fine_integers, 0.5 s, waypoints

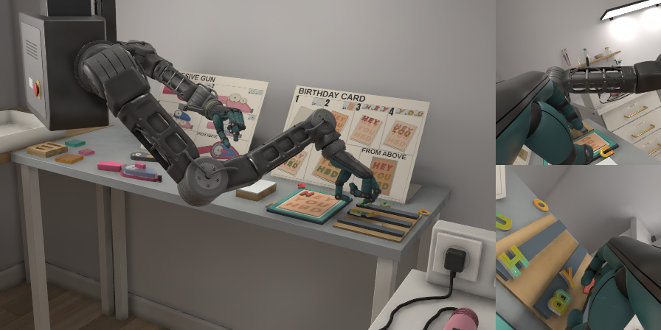R 585 -497 901, -10 -16 -98, 62 -79 6, 20, tips 17 22 106, 17 72 108, 6 43 74, -10 40 66. L 411 -147 1003, -9 -67 -74, -25 73 -64, 12, tips 15 -28 125, 15 -66 126, 6 -44 74, -10 -40 66. Base. Camera -364 -1582 1435, 48 83 -30, 87 -49 3
58537,-49742,90116,28540,9750,-2169,2018,1659,2237,10641,1664,7170,10768,627,4339,7445,-1005,4023,6621,41069,-14664,100273,3027,-27576,10514,1195,1508,-2781,12456,1515,-6593,12573,637,-4360,7445,-1007,-3988,6631,0,0,0

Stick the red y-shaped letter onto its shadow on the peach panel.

59143,-55585,88325,27945,10853,-2965,2037,1630,2228,10601,1672,7219,10762,627,4407,7404,-1005,4028,6653,41077,-14665,100274,3021,-27578,10506,1154,1522,-2780,12460,1504,-6588,12573,625,-4359,7469,-1008,-3993,6661,0,-3,0
